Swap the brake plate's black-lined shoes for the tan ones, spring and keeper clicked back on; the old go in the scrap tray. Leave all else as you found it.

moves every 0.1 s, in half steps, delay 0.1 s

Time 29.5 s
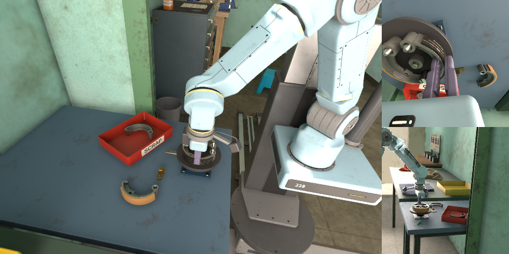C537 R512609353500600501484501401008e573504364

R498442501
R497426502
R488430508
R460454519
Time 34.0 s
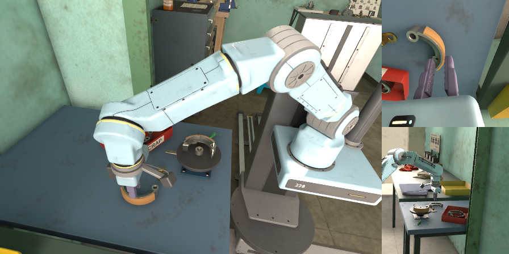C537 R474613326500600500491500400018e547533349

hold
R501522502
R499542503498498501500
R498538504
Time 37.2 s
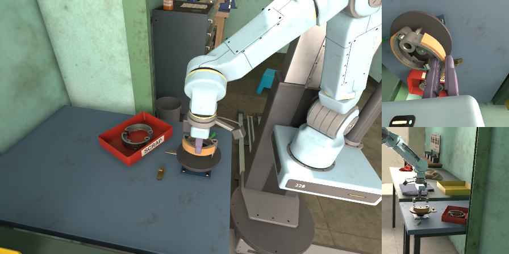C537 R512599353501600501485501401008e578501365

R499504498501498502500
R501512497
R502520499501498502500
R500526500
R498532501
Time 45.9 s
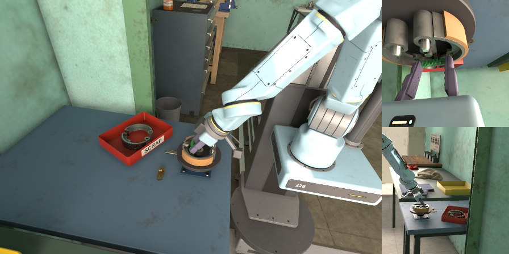C537 R508607362449586509484501401041e587501358

hold
hold
R501498502500500500510
R501498502500500500506
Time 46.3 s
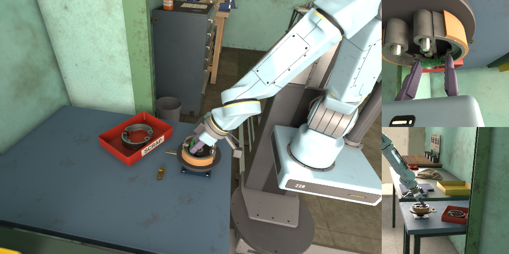C537 R509607362450586509484501401041e587500358

hold
hold
hold
hold
R509480499502500499490
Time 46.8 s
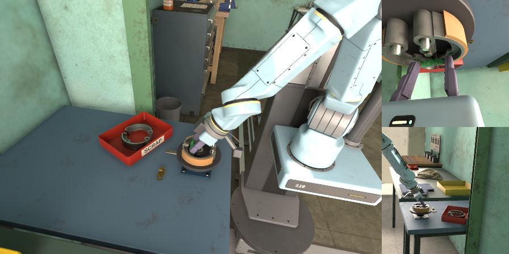C537 R509607362450586509484501401047e587500358

R514464493501500497473
R498466489498502489500
R474482486497500481500
R451492484496500472500e443512525
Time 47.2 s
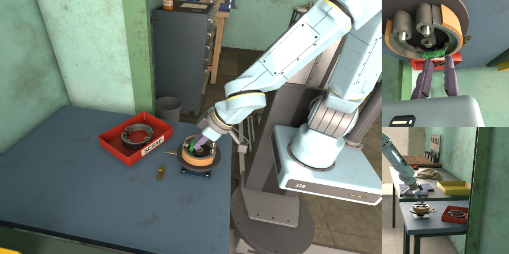C537 R510602361453588509484501401020e590498362

R439498476494500466500e423528507
R432512468492498462500
R431536471490498459500
R435556473492500458500
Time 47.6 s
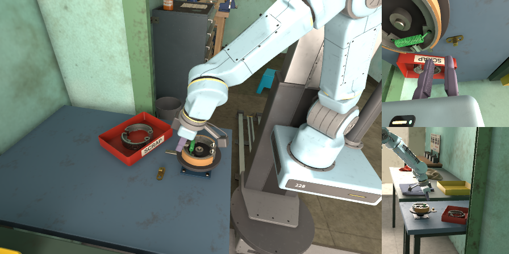C537 R495602355479598504485501401020e568507365

R454562480494500468500
R475552488495500482500
R490528499
R497510499
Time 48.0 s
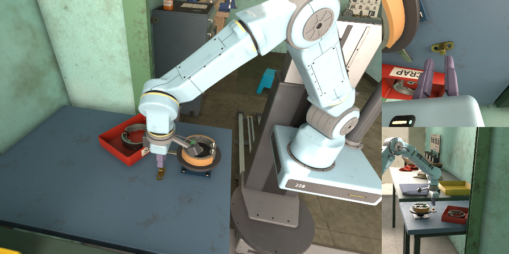C537 R487614351500600500485500401020e554518364

R500498500500500500500
hold
hold
R501520502
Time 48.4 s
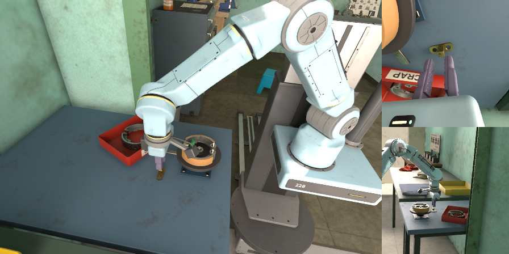C537 R486615351500600500485500401020e554518364

R500540500501500502500
R501536502
R502516503
R501506504
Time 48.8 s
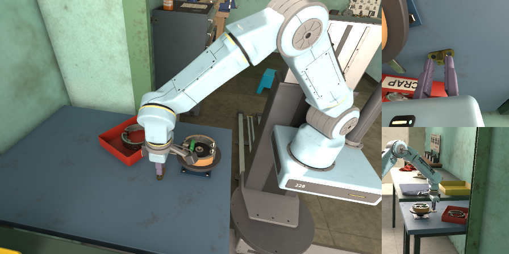C537 R487621351500600500485500401020e552521363

hold
hold
R500500500500500500480
hold
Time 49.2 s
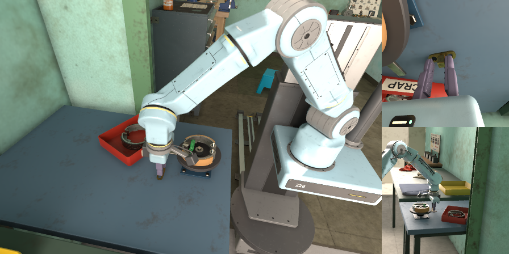C537 R487621352500600500485500401020e551521363

hold
hold
hold
hold
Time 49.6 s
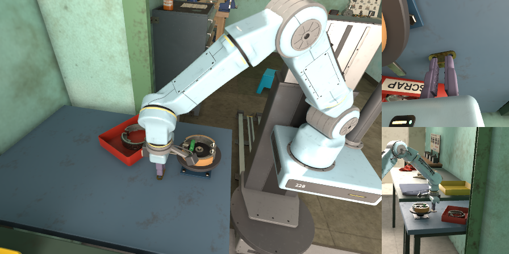C537 R487621352500600500485500401011e551521363

hold
hold
R508468502
R519436504
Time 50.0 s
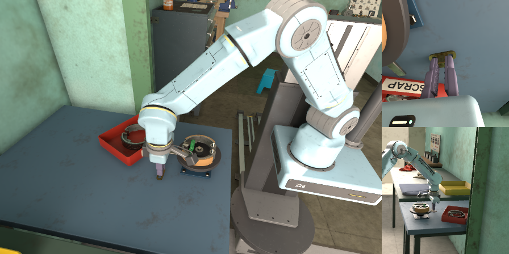C537 R487621352500600500485500401011e553519363

R535414510
R550412515502500499500
R575426523
R591454526
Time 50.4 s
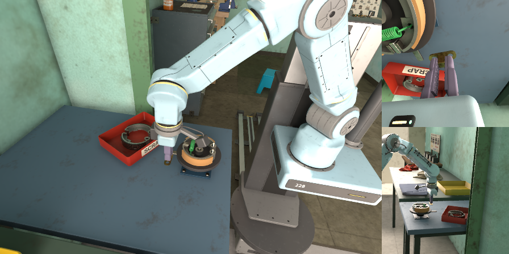C537 R496603354499600501485500401011e567507368

R602480532501500497500
R603498530
R587510527
R566512521
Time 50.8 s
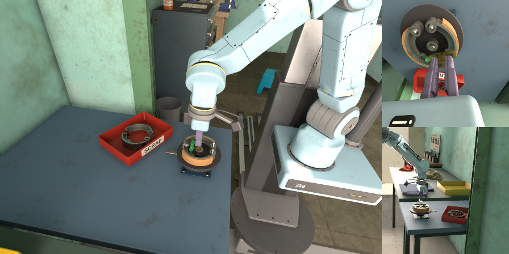C537 R517599361500600501484501401011e582497374

R538508511
hold
hold
hold
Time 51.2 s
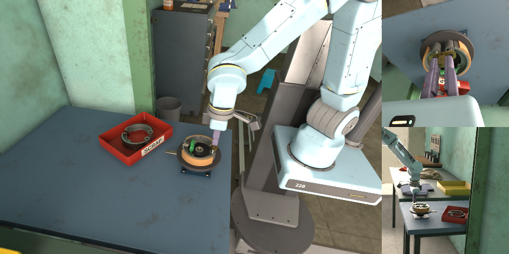C537 R524600363501600501484501401011e585496375

R498506501
R498512501
R498518501
R500520500
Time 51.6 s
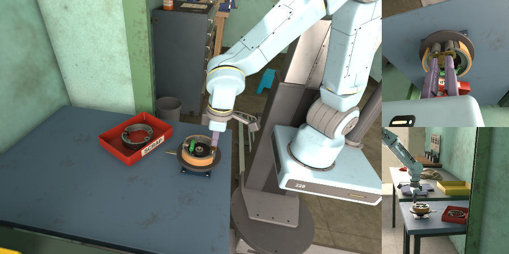C537 R524602363501600501484501401011e584497374

R500512500
hold
hold
hold
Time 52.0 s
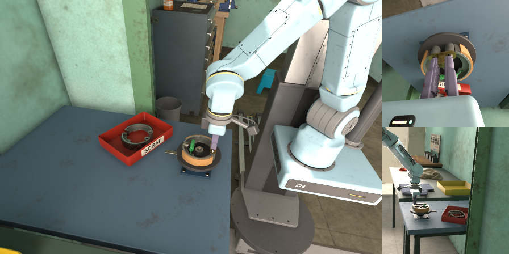C537 R524604363501600501484501401011e583497374

R500508500
R500514500
R500518500
R500522500
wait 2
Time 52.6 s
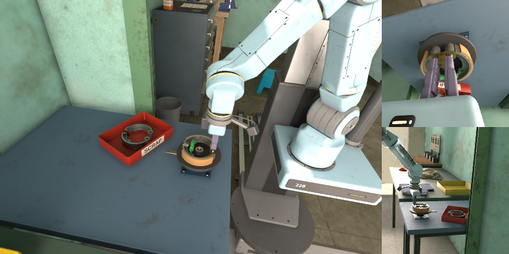C537 R524604363500600501484501401011e582497374

R500508500
R500500500
R500498500
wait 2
R500498500502502499510
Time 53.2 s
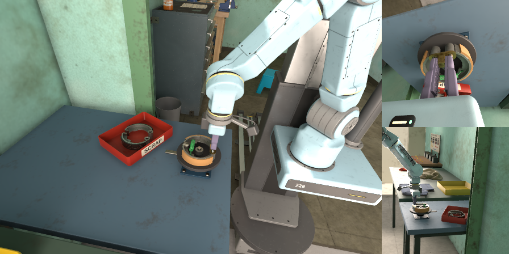C537 R524604363500600501484501401011e583497374

R500498500502502499507
hold
hold
hold
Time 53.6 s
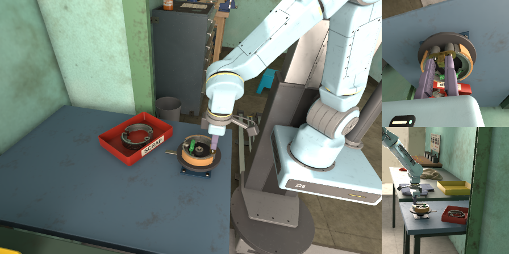C537 R524604363501600501484502401018e583497373

hold
R499480498
R499456496500500500535
R500434488
R497426481500498500540
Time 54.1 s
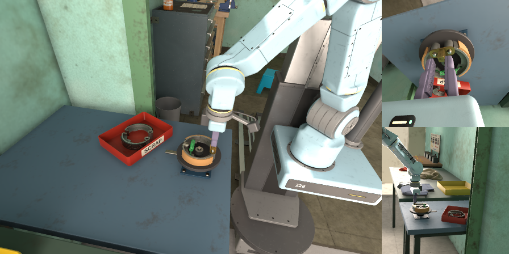C537 R524598362501600501483501401025e588495375

R498436482500500500540
R498454487500500500527
R500476493
hold
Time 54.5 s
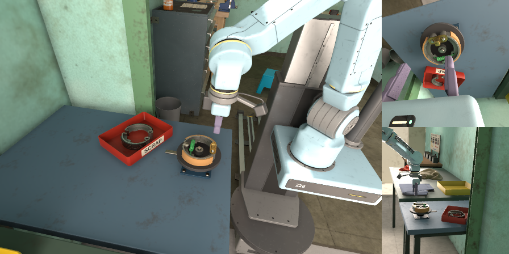C537 R523585359500600501484501401072e592494377

hold
hold
R500500500
hold
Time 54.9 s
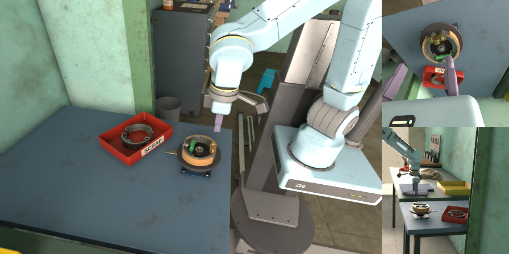C537 R523585359501600501484502401072e592494377

hold
hold
hold
hold
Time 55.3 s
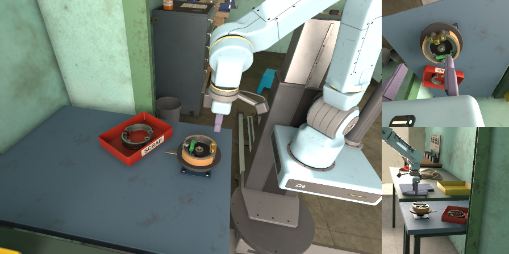C537 R523585359501600501484502401072e592494377

done
